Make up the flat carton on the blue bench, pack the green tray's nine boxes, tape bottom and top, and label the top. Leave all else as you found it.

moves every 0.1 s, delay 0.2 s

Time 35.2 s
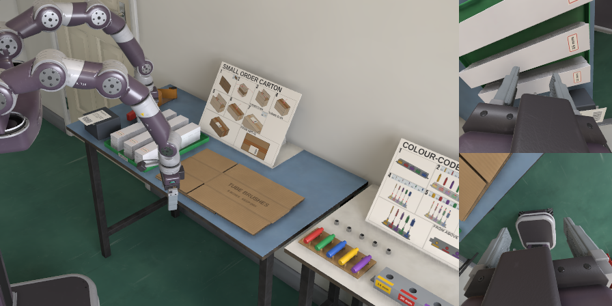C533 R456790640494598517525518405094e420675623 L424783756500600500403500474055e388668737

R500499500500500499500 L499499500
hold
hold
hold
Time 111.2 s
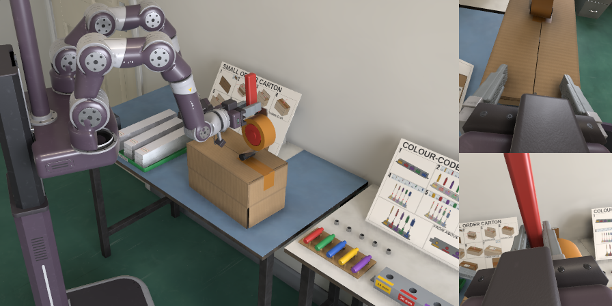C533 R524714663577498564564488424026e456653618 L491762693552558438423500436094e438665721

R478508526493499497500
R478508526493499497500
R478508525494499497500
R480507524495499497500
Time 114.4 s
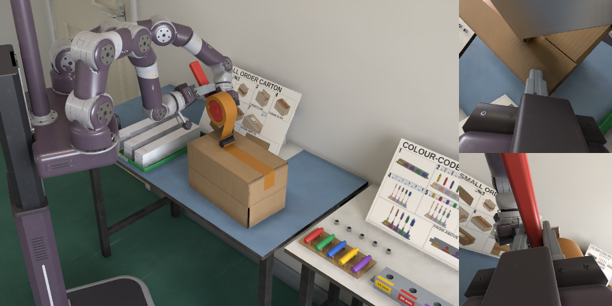C533 R488723707577499564546431444026e434658651 L503763704509576436408531524000e446678723

R481510522497499498500
R481510521497500498500
R482510521497500498500
R482510521498499499500
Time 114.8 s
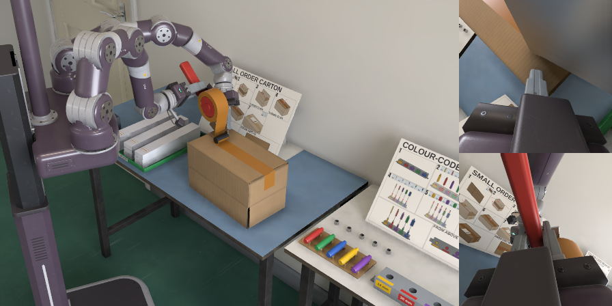C533 R479727717577499564540422451026e426663659 L503763704509576436408531524000e446678723

R482509522498499499500
R482510522497499499500
R482510521498499499500
R482509519498499499500
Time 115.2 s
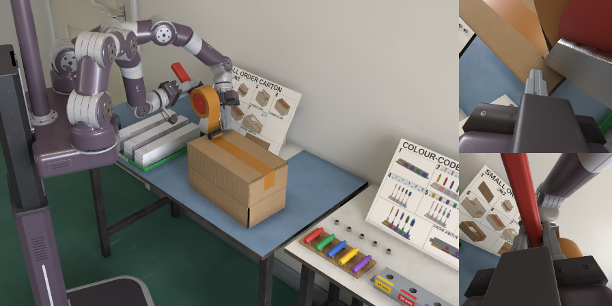C533 R472730726577499564535417457026e422666664 L503763704509576436408531524000e446678723

R485508517499500499500
R488507515499500500500
R489507513499499500500
R490507512499499500500
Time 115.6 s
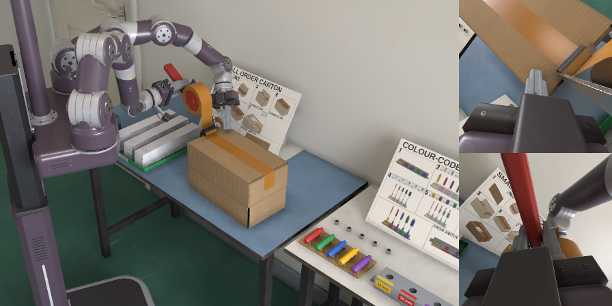C533 R465733734577499564530412463026e417671669 L503763704510576436408531524000e446678723

R492508509498500498500
R494508507496500496500
R494509505496499496500
R494509505496499496500
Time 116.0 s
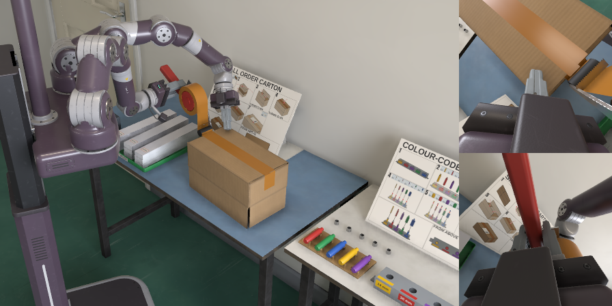C533 R461738739577500564529411466026e414676672 L503763704510576436408531524000e446678723

R495510504496500496500
R497510503496500497500
R498511501496500497500
R499511499496500497500
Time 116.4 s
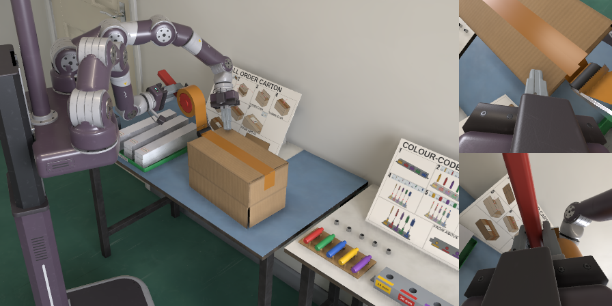C533 R459742741577500564525408470026e413680674 L503763704510576436408531524000e446678723

R502508496
R504504494
R504501494499500499500
R502499497
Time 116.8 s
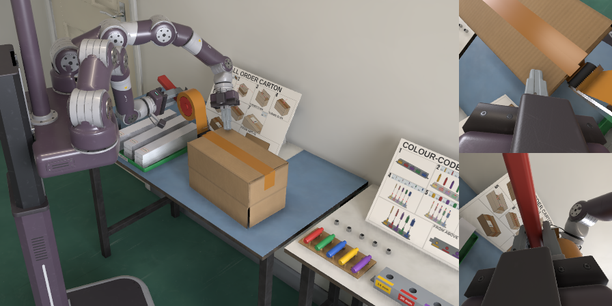C533 R460746740577500564523406473026e413684674 L503763704510576436408531524000e446678723

R500498499499500498500
R500499499
hold
R501499498
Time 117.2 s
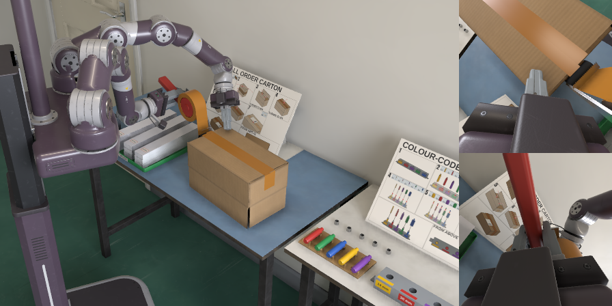C533 R460746740577500564522406474026e413684674 L503763704510576436408531524000e446678723

R503498496
R504499494
R504499494
hold
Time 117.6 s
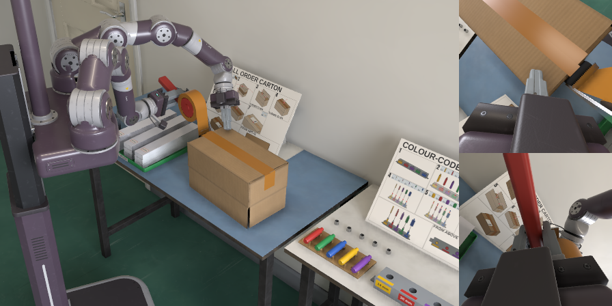C533 R461746740576500565523407473026e413684674 L503763704510576436408532524000e446678723

hold
hold
R503505496
R503510496
R503513496
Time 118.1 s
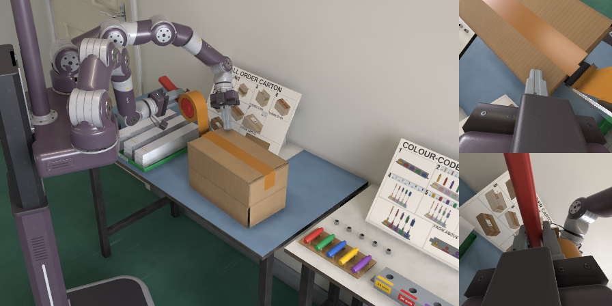C533 R461746739576500565523407472026e414684674 L503763704510576436408532523000e446678723

R503514495
R503515495
R503514495497501498500
R503505494499501499500
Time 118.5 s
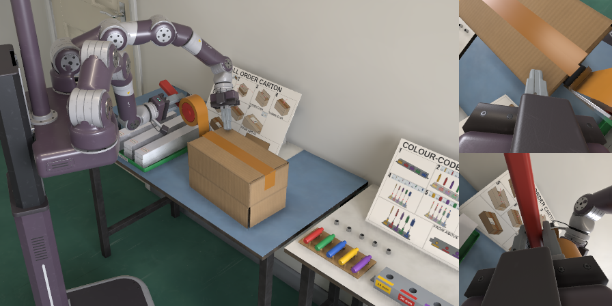C533 R461752739576500565523407472026e414690675 L503763704510576436408532523000e446678723

R504496492500501501500
R505491492501501501500
R505490493502501501500
R505490493502501501500
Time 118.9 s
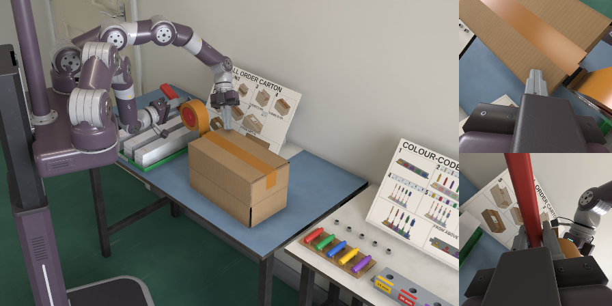C533 R462753738576500565526408469026e415690674 L503763704510576436408532523000e446678723

R505489494502501501500
R505489494502501501500
R505489494502501501500
R504489494502500502500
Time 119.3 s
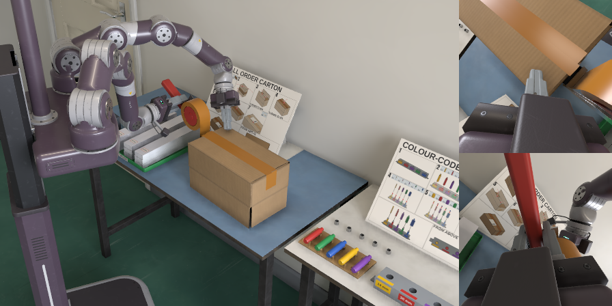C533 R463750736576500565531412463026e416686673 L503763704510576436408532523000e446678723

R504490494502500502500
R504489494503501502500
R504490494503501502500
R505490494503500502500
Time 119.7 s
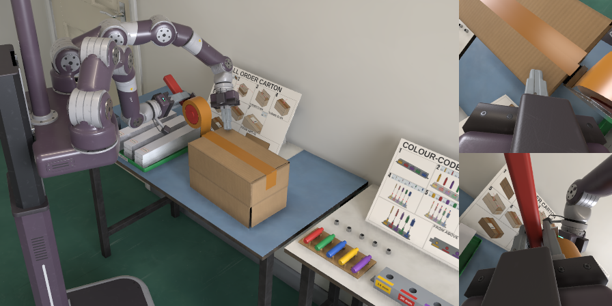C533 R465746734576500565536416459026e417682672 L503763704510576436408532523000e446678723

R505491493504500502500
R506491493504501502500
R506492493503501502500
R506492492503500502500e503494492 Le501502499
